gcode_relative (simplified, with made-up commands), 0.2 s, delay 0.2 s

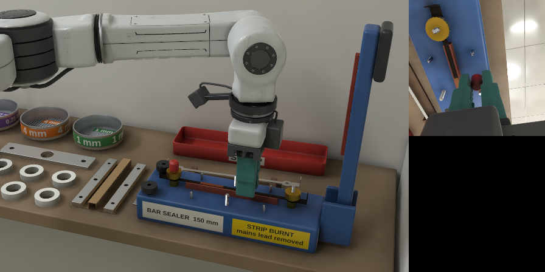R 718 -414 97, 1 0 -100, -98 18 -1, 15. Camera -92 -416 618, 88 8 -48, 10 -99 3

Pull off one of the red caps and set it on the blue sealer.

G91 G1 X0.0 Y0.6 Z-7.5 A0.0 B0.0 C-0.3 S29.9
